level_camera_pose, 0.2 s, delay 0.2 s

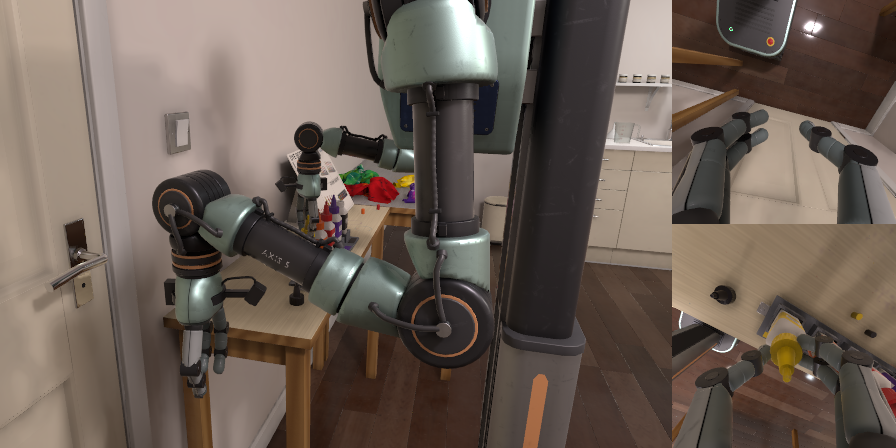R -62 369 1188, 0 100 0, -33 0 94, 25, tips 0 -20 145, 12 22 146, -12 21 146. L -166 378 564, 0 100 0, -3 0 -100, 34, tips 0 26 145, 12 -25 146, -12 -25 146. Base. Camera 513, 1 28 96, 100 -2 0
R484592547500600500467500594025t500500500i500500500m500500500 L459594391500600500497500400034t500500500i500500500m500500500 B500500500

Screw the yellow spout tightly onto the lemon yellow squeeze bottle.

R484593547500600500530499595010t500528487i500477491m500477491 L458594391500600500497500400034t500501500
